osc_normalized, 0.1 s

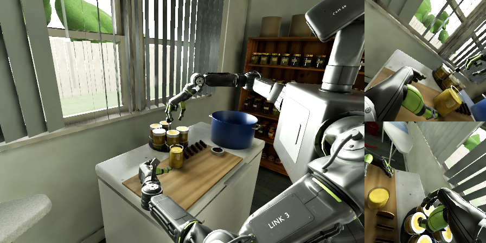R 522 -365 204, 2 1 -100, 93 37 2, 26, tips 15 26 125, 24 67 126, 6 68 125, -10 40 66, -21 39 60. L 534 -117 70, -26 -94 -21, -96 27 0, 88, tips 15 6 124, 20 -95 127, 4 -100 125, -12 -100 122, -27 -98 106. Base. Camera 309 562 527, 18 -92 -34, -98 -20 4

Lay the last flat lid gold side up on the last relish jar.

[-0.051, 0.087, -0.104, 0.068, -0.001, 0.069, 0.58, 0.000, 0.010, -0.006, 0.000, -0.008, 0.000, 0.000, 0.009, 0.000, 0.002, 0.000, -0.009, 0.000, 0.000, 0.000, 0.000, 0.000, 0.000, 0.000, 0.000, 0.000, -0.85, 0.000, 0.000, 0.000, 0.000, 0.000, 0.000, 0.000, 0.000, 0.000, 0.000, 0.000, 0.000, 0.000, 0.000, 0.000, 0.000, 0.000, 0.000]
